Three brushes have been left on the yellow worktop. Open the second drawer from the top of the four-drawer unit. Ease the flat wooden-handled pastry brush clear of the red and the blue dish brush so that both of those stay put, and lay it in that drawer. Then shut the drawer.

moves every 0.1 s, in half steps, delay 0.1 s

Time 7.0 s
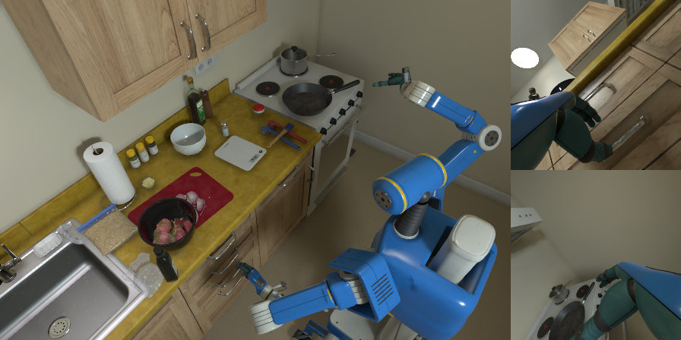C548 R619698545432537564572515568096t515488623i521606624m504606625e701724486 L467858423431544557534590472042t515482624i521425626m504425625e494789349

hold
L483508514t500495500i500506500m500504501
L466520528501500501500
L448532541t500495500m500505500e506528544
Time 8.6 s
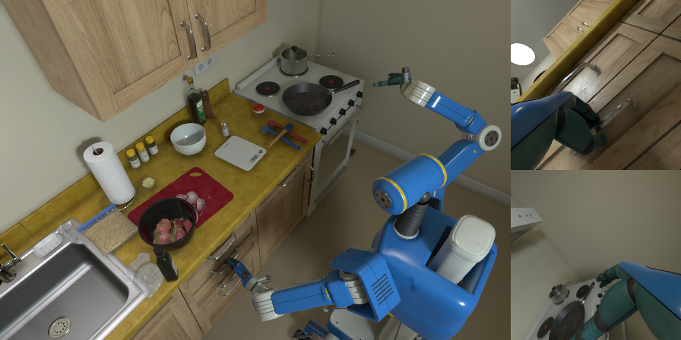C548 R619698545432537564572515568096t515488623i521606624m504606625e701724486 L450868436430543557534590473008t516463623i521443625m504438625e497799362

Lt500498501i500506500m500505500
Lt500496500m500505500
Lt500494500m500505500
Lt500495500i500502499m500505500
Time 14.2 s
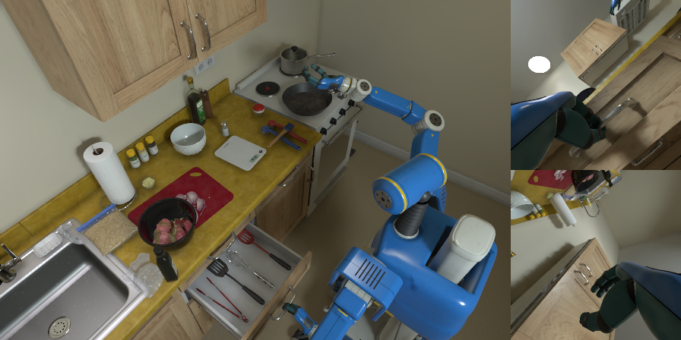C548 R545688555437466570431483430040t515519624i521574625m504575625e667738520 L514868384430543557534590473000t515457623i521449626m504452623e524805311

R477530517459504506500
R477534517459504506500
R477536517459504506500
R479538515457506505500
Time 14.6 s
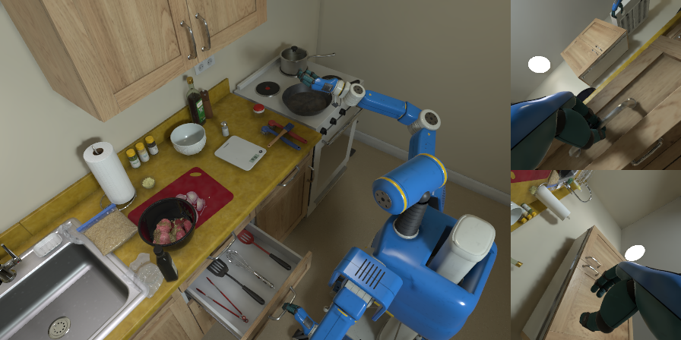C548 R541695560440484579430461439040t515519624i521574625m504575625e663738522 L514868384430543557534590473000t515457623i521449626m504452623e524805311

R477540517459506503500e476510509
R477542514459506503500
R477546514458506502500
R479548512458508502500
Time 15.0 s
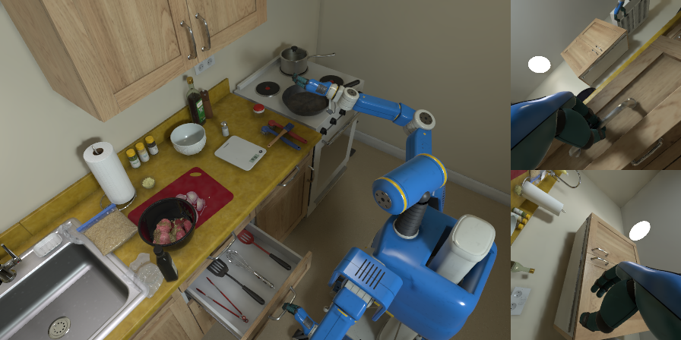C548 R536704564443505582430445455040t515519624i521574625m504575625e659739523 L514868384430543557534590473000t515457623i521449626m504452623e523806311

R480550511458508502500
R479554510459508501500
R480550508460508499500
R486532503475506500500
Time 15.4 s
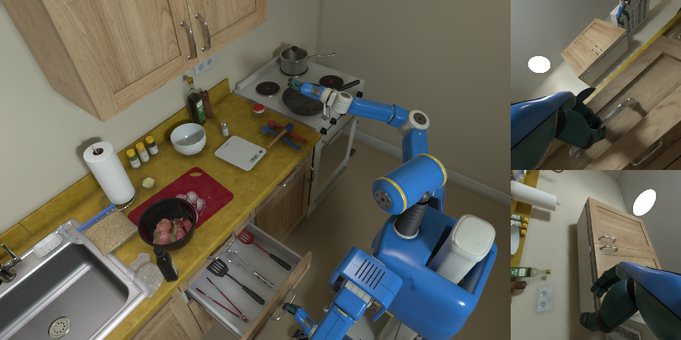C548 R532716567447527580429434476040t515519624i521574625m504575625e654741525 L514868384430543557534590473000t515457623i521449626m504452623e523805311

hold
Li497529483m501507495
R503496497500500500500
hold
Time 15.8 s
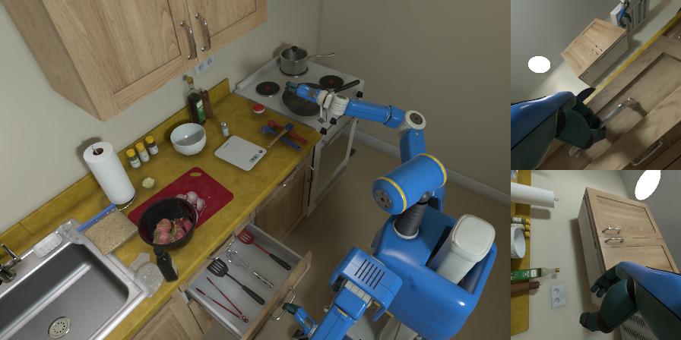C548 R530721567449537578428432486040t515519624i521574625m504575625e652742525 L514868384430543557534590473000t515457623i521449626m505452623e523805311

Li497528484m498505497
R496508499492502500500
R487530501477506500500
R480552502465508498500
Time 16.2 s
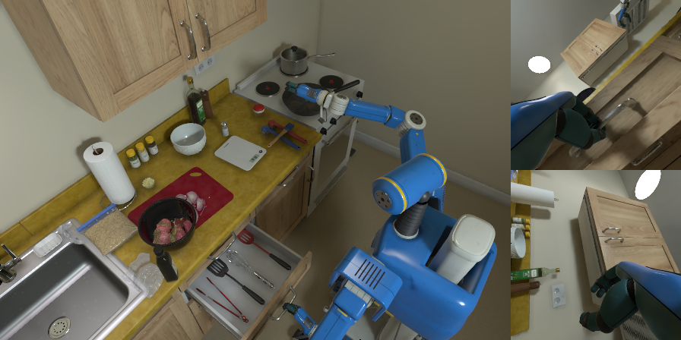C548 R530721567450538578428431487040t515519624i521574625m504575625e652742525 L514868384430543557534590473000t516457623i521449625m506452622e523806311

R479564501460510496500
R480566500459510495500
R480568497458510494500e470504504
R482566495458512494500
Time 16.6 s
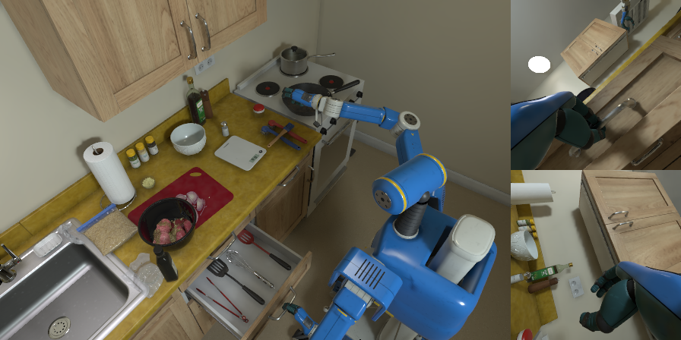C548 R527732568454554570427432505040t515519624i521574625m504575625e646744527 L514868385430543557534590473000t515457623i521449625m505452622e523806311

R482566493461512494500
R482568493461512494500
R482572493459512492500
R482570493459512492500 Lt503470484m500506496
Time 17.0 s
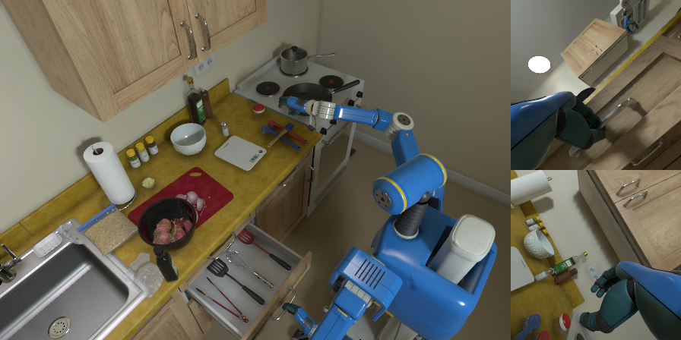C548 R523748567462576554426441531040t515519624i521574625m504575625e640746527 L514868384430543557534590473000t515457623i521449625m505452622e524806311

R483572491461512491500
R483570491462510492500
R486564491465510492500
R489552491470508492500e473508498
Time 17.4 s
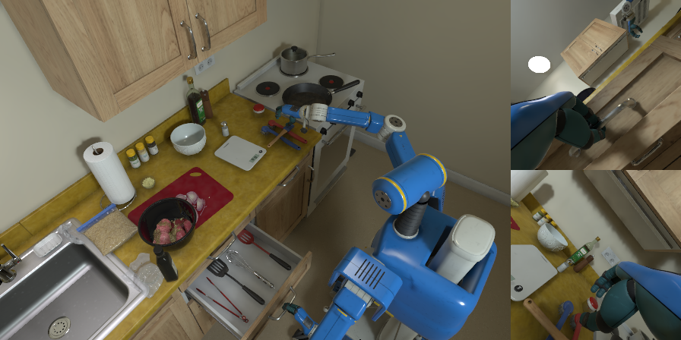C548 R520763565470589534426456551040t515519624i521574625m504575625e633749528 L514868385430543557534590473000t515457623i521450625m504453622e524806311

R493538493480506494500
R494520494489504497500
R499506496
hold
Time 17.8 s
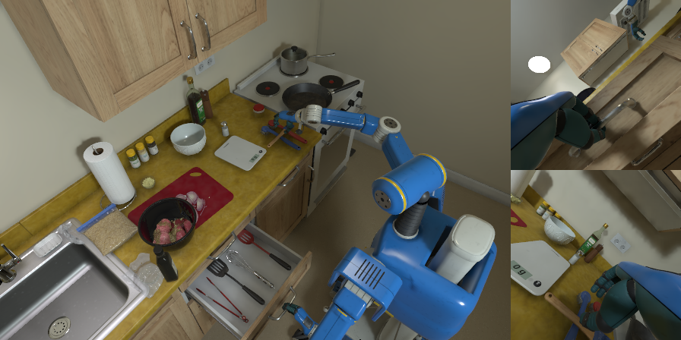C548 R518772564475595521427467560040t515519624i521574625m504575625e629751527 L514868385431543557534590473000t515457623i521450625m504453622e523806311

R503496497500500500500
hold
R500500497t500503500i500497500m500496500
R496516501t501504500i500498500m500499500
R489536505t500503500i500497500m500497500 Lm501507496
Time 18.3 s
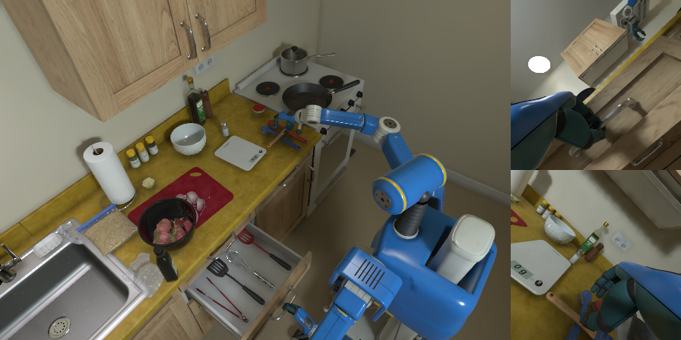C548 R518773564475595520427468561037t515520624i521573625m504573625e629751527 L514868385431543557534590473000t515457623i521450625m504453622e523806311

R484552510t500504500m500499500
R483556511t500499500i500501500m500501500
R487550510t500504500i500497500m500499500 Lt504470484m498505497
R490540507t500499500i501500500
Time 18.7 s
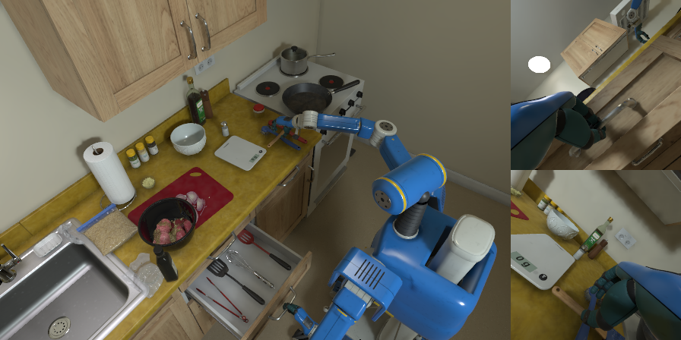C548 R514783566476595520427468561034t515523624i521572625m504572625e627755527 L514868384430543557534590473000t516457623i521450625m507453622e523806311

R493532504i500499500
R491528503i500501500
R493528504
R494524503
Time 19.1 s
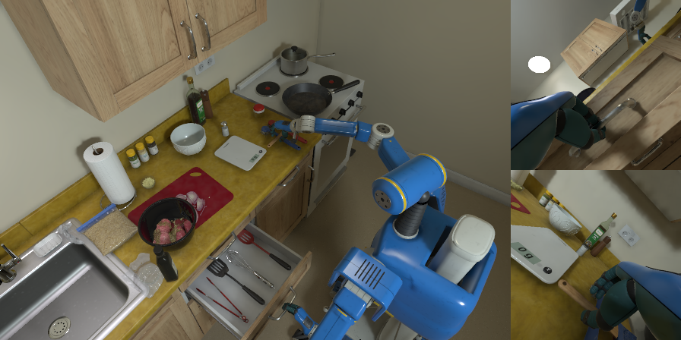C548 R513790567476595520427468561033t515523624i521571625m504571625e625759527 L514868384431543557534590473000t515457623i521450625m504453622e523806311

R499514501
hold
Lt503470484m501506496
R500496497t500504500i500496500m500496500
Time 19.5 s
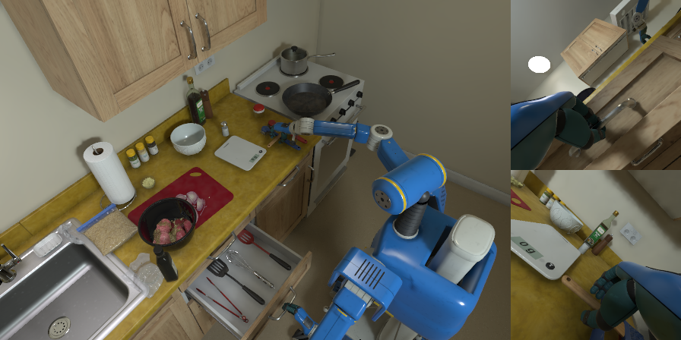C548 R512793568475595520427468561033t515523624i521571625m504571625e624761527 L514868385431543557534590473000t515457623i521450625m504453622e523806311

hold
Rt500504500i500496500m500495500
Rt500504500i500496500m500495500
Ri500496500
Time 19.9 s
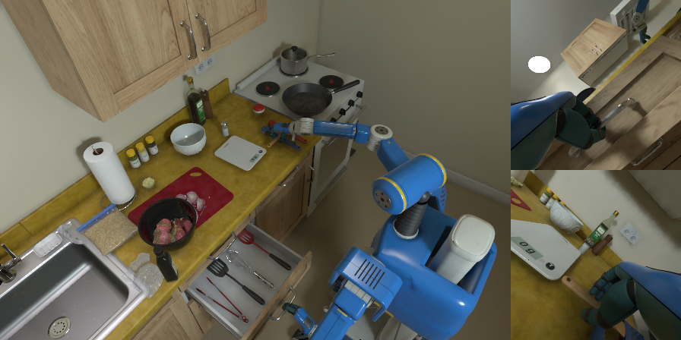C548 R512793568475595520427468561025t515527624i521567625m504566625e624761527 L514868385431543557534590473000t515457623i521450625m504453622e523806311

Rt500503500i500496500m500495500
Rt500503500i500495500m500495500
Rt500504500i500495500m500495500
Ri500495500m500495500
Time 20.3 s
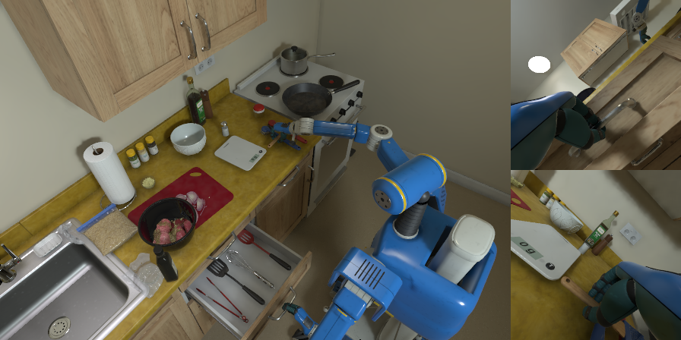C548 R512793568475595520427468560016t515530624i521561625m504561625e624761527 L514868385431543557534590473000t515457623i521450625m504453622e523806311

Rt500499500i500495500m500501500
Rt500503499i500498499m500499499
Rt501509497i500496498m500498498
Rt501515496i500494497m500495498 Lt503471485i497529484m501507496
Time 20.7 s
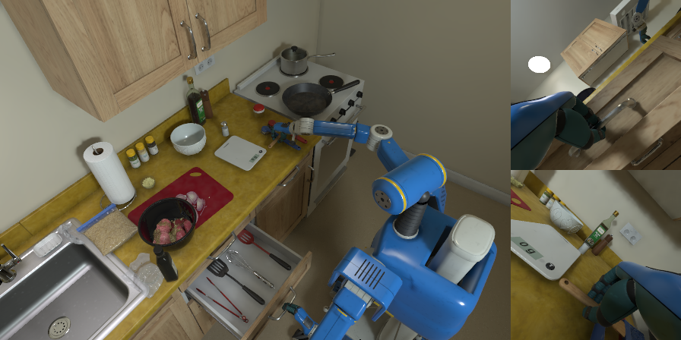C548 R512793568475595520427468560015t515530624i521558625m504560625e624761527 L514868385431543557534590473000t515457623i521450625m504453622e523806311

hold
R501494499
R501486499
R501476499
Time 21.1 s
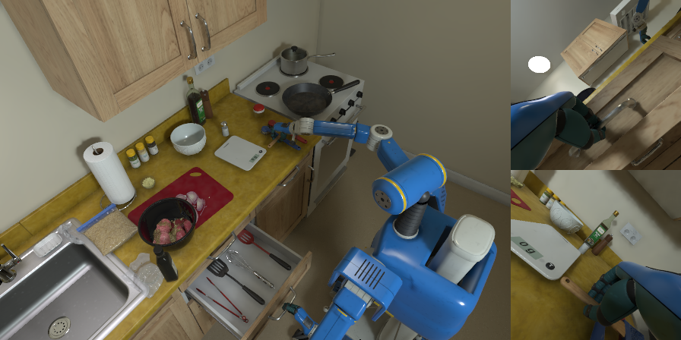C548 R512793568475595520427468561012t515532624i521559625m504560625e624761527 L514868385431543557534590473000t515457623i521449626m504453622e523806311

R501468496
R501466496
R501464496
R501464499e496482499
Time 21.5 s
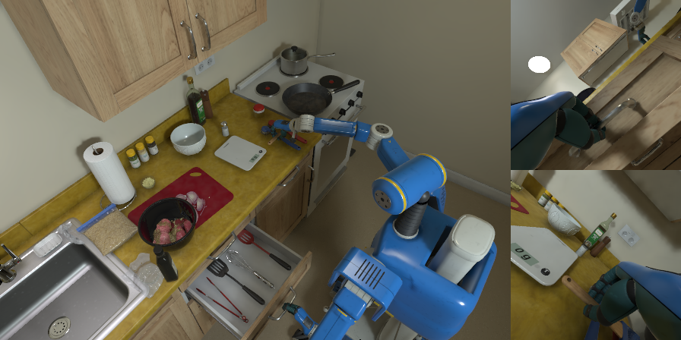C548 R512788568475595520427468561012t515532624i521559625m504560625e624759527 L514868385431543557534590473000t515458623i521449626m504453622e523806311

R501474499e494484500
hold
hold
hold
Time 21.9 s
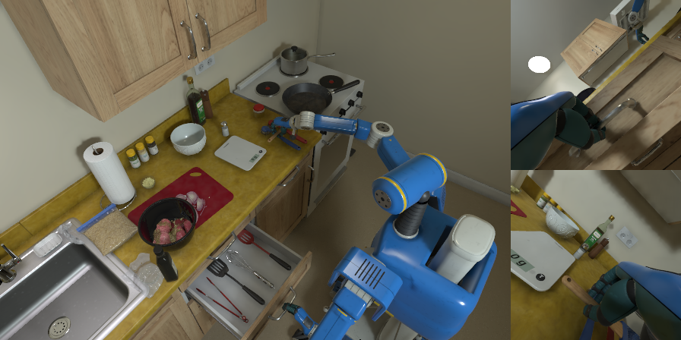C548 R512784568475595520427468561012t515532624i521559625m504560625e623756527 L514868385431543557534590473000t515458623i521449626m504453622e524805311

hold
Li497529483m501507495
hold
R502492493
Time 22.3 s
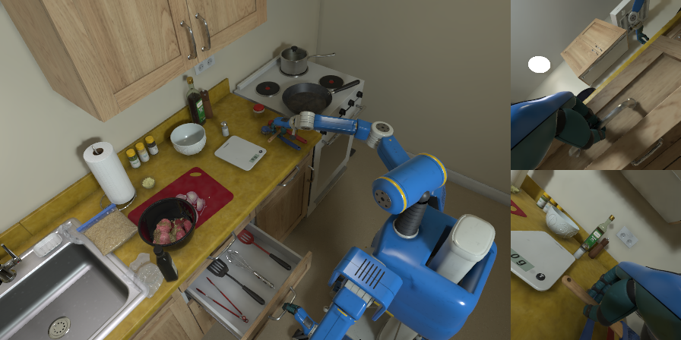C548 R512784568475595520427468561012t515532624i521559625m504560625e623756527 L514868385431543557534590473000t515458623i521450625m504453622e524805311

hold
hold
hold
R505476482500498500500
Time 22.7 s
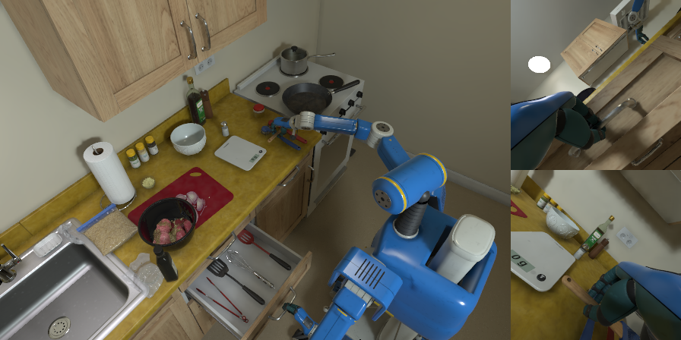C548 R512784568475595520427468561012t515532624i521559625m504560625e624756527 L514868385430543557534590473000t515458623i521450625m505453622e524805311

R509460461500494500500
R514454428500486500500
R519466404500476500500
R521482386500468500500
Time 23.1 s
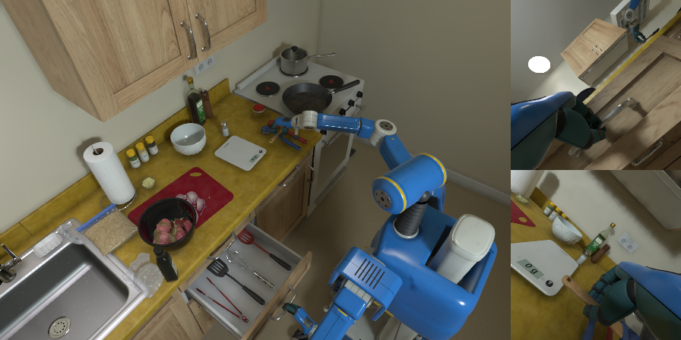C548 R513778559474595519424468556012t515532624i521559625m504560625e626754527 L514868385430543557534590473000t515458623i521450625m505453622e524805311

R521492380500464500500e542494504
R519498376499464499500e535494502
R519496373500462500500e528490501
R519498373500462500500
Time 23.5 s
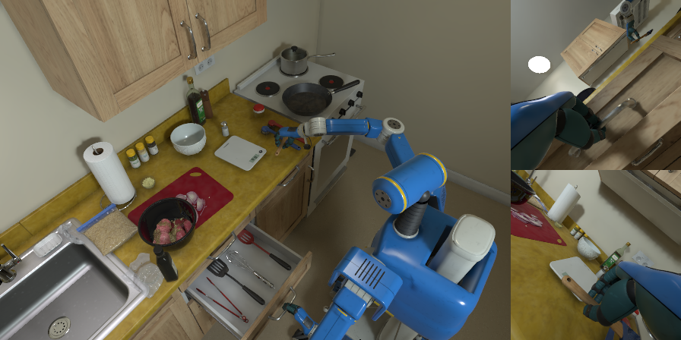C548 R517777536470595513413468538012t515532624i521559625m504560625e634753528 L514868385430543557534590473000t515458623i521450625m505453622e524805311

R518500374500462500500
R518500374499462499500
R515502374499462499500
R512502374499462499500
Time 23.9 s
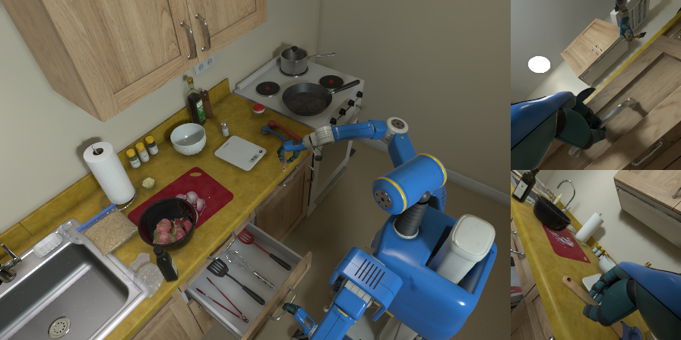C548 R520778513468595506407468515012t515532624i521559625m504560625e638752528 L514868385430543557534590473000t515458623i521450625m505453622e523805311

R509506374500460500500
R505508376500460500500
R502512376500460500500
R495514374499460499500e451514498
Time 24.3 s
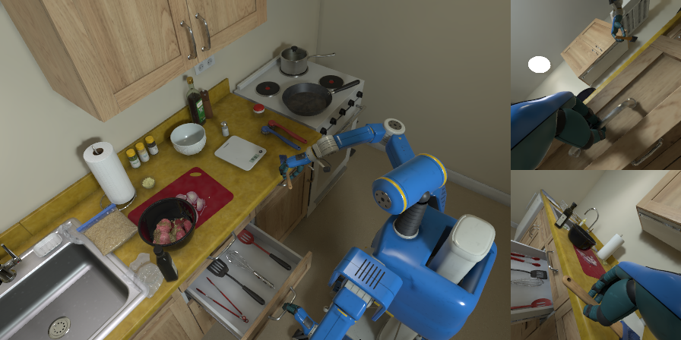C548 R521779489468595497406468491012t515532624i521559625m504560625e635754528 L514868385430543557534590473000t515458623i521450625m505453622e523805311

R490518377499460499500e438514493
R482524378499458499500e427518490
R477528381500458500500t502512497i499493498m500494498e422522486
R470534388500460500500
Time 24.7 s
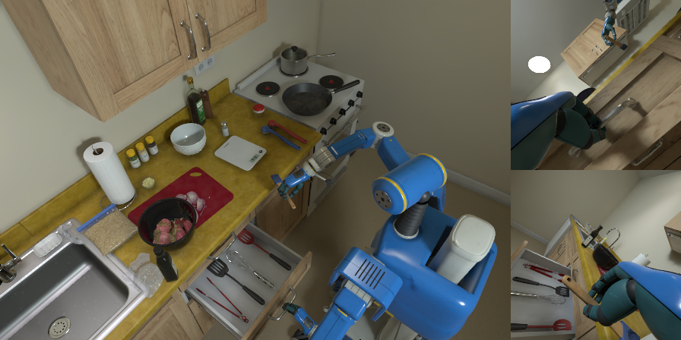C548 R519784466471595489411469466012t515532624i521559625m504560625e624757527 L514868385430543557534590473000t515458623i521450625m505453622e524805311

R462540389501460499500
R458550396501462499500
R458562402501464499500
R462576414503466497500
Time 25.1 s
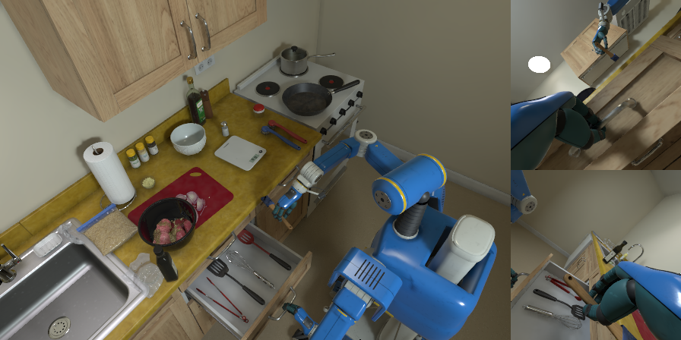C548 R512793445476595483423470444012t517532624i521559625m504558625e606762522 L514868384431543557534590473000t515458623i521450625m505453622e523806311

R466588424503470497500
R470598440504476496500t499512496
R475608451504482496500
R484614469504486496500e472556463 Lm500508495
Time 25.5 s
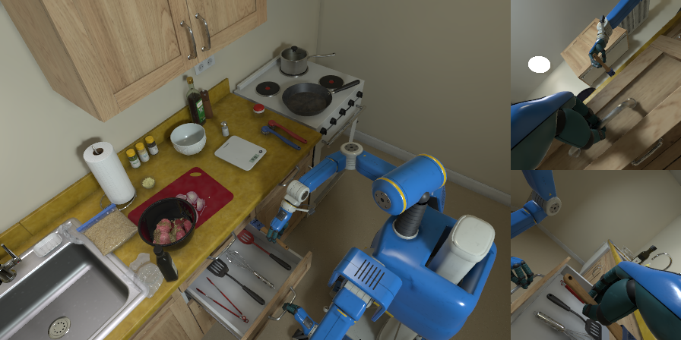C548 R505811431482596481434474430012t516532624i521559625m504559625e593772513 L514868384431543557534590473000t515458623i521450625m505453622e523806311

R490618479506490497500e481554466
R493620490506494497500e489554469 L501500496t506470485m500504498
R494620494507498496500e492554469
R496622499507500496500e494556467
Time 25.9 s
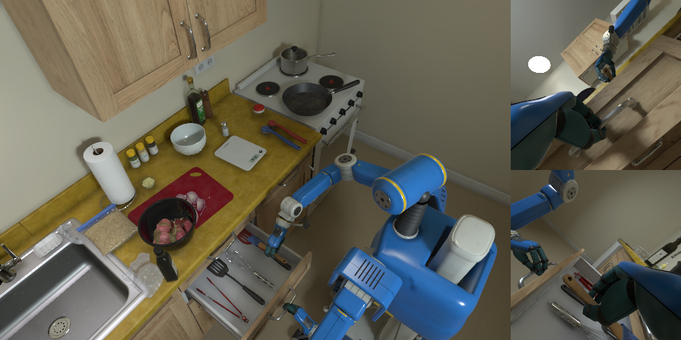C548 R503831428486597482438477425012t516532624i521559625m504559625e588783506 L514868384430543557534590473000t516458623i521450625m506453622e524805311

R497620497507498496500e494554465
R499608499506498497500
R499592499506498497500
R500570500
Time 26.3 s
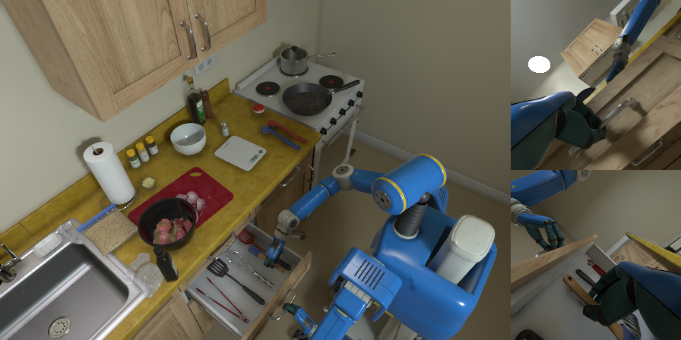C548 R502856428489599486438483423012t516532624i521559625m504559625e587793499 L514868384430543557534590473000t516458623i521450625m505453622e524805311

R500552500 Lt504470484m500506496
R500540500 Lt506470485m500505497
R501534499
R501530499
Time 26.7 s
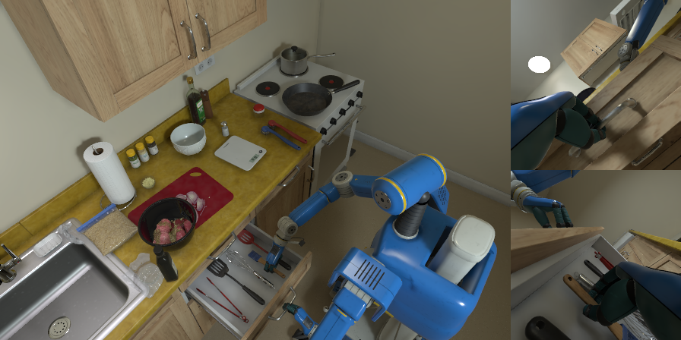C548 R501867428490599487438484423012t516532624i521559625m504559625e587799494 L514868384430543557534590473000t516458623i521450625m506453622e524805311

R503528500t499509497i500495498m501496498
R501516501t500503499i500498499m500499499 Lt504470484
R503506500t500499500i500501500m500501500
Rt500497500i500504500m499503500 Lt505470484
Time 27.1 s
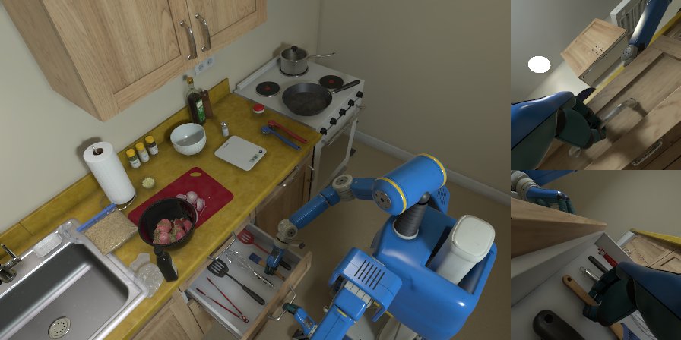C548 R501872428490599487438484423013t516531624i521559625m504559625e587802492 L514868384430543557534590473000t516458623i521450625m505453622e524805311

Rt500495500i500505500m500505500
Rt500489500i500512500m500513499
Rt500488500i500510500m500510500
Rt499488500i500506500
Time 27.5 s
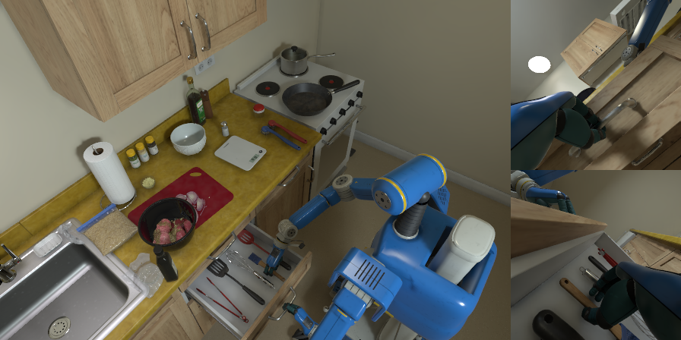C548 R501872428490599488438484423027t516526624i521568625m504568625e587803492 L514868384430543557534590473000t516458623i521450625m505453622e524805311

Rt499491500
hold
R503496500
R501480501t499496501
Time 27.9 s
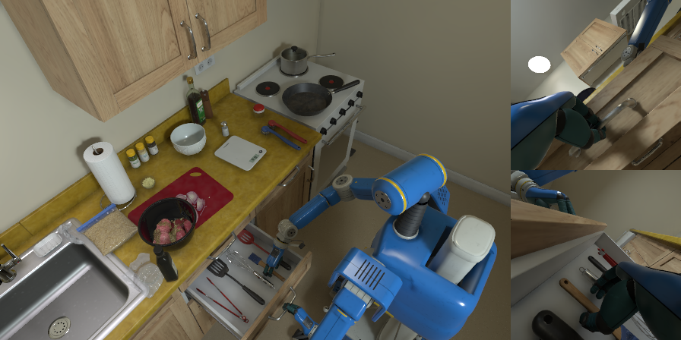C548 R501872428490599488438484423037t515519623i521571625m504571625e587802492 L514868384430543557534590473000t516458623i521450625m505453622e524805311

R501458501
R501436499t500504501e488462522
R501424499t501507500
R506408503500502500500
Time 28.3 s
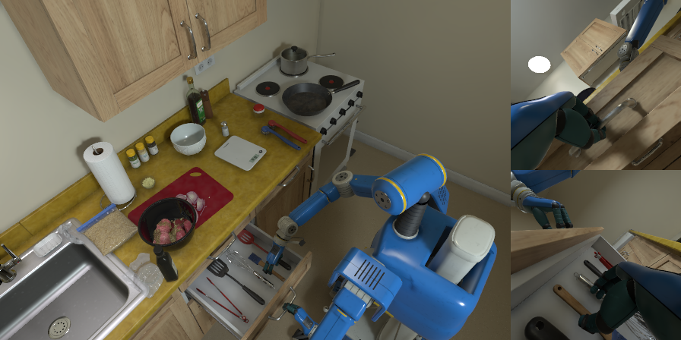C548 R501864428490599488438484423039t515517625i521571625m504571625e587799495 L514868384430543557534590473000t516458623i521450625m505453622e524805311

R511392506497504500500t500499500i500504500m500504500
R524380513496508504500t500498500
R536382518494512506500t500494500i500506500m500506500
R550388526491518508500t500491500i500509500m500509500
